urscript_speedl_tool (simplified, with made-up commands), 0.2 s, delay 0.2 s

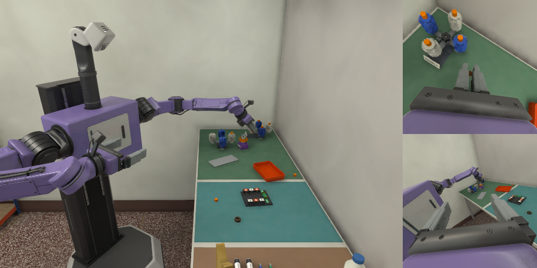R -228 361 747, 49 7 87, 86 12 -50, 94. L 292 569 1412, 59 77 25, 39 0 -92, 12. Camera 667, -1 39 92, 100 1 0

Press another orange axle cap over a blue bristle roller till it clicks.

right: speedl(in_tool([0.000, 0.000, 0.001, 0.00, 0.00, 0.00]), a=5)
right: rq_move(0)
left: speedl(in_tool([-0.121, -0.143, -0.144, 0.06, 0.03, -0.08]), a=5)
left: rq_move(255)
